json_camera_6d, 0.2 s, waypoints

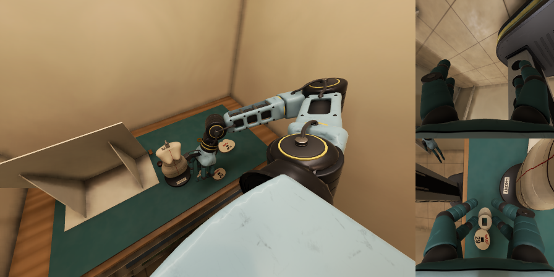R -36 142 556, -28 82 50, -57 -56 60, 22, tips 19 -19 131, 19 19 131, -19 20 131, -19 -19 131. L -110 908 512, 39 73 56, 8 -64 77, 112, tips 19 66 131, 19 -66 131, -19 -66 131, -19 66 131. Base. Head -46 50. Camera 1478, 0 -64 -77
{"right": {"position": [-0.036, 0.142, 0.556], "rotation": [-0.770, 0.124, -0.626, -0.575, -0.560, 0.597], "gripper": 0.022, "thumb": [0.019, -0.019, 0.131], "index": [0.019, 0.019, 0.131], "middle": [-0.019, 0.020, 0.131], "ring": [-0.019, -0.019, 0.131]}, "left": {"position": [-0.110, 0.908, 0.512], "rotation": [-0.919, 0.249, 0.306, 0.083, -0.636, 0.768], "gripper": 0.112, "thumb": [0.019, 0.066, 0.131], "index": [0.019, -0.066, 0.131], "middle": [-0.019, -0.066, 0.131], "ring": [-0.019, 0.066, 0.131]}, "base": [0.000, 0.000, 0.000], "head": [-0.797, 0.880]}

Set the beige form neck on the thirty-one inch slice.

{"right": {"position": [-0.043, 0.105, 0.538], "rotation": [-0.856, -0.008, -0.517, -0.393, -0.638, 0.662], "gripper": 0.022, "thumb": [0.019, -0.019, 0.131], "index": [0.019, 0.019, 0.131], "middle": [-0.019, 0.015, 0.129], "ring": [-0.019, -0.014, 0.130]}, "left": {"position": [-0.109, 0.908, 0.512], "rotation": [-0.918, 0.250, 0.307, 0.083, -0.636, 0.767], "gripper": 0.112, "thumb": [0.019, 0.066, 0.131], "index": [0.019, -0.066, 0.131], "middle": [-0.019, -0.066, 0.131], "ring": [-0.019, 0.066, 0.131]}, "base": [0.000, 0.000, -0.001], "head": [-0.797, 0.880]}
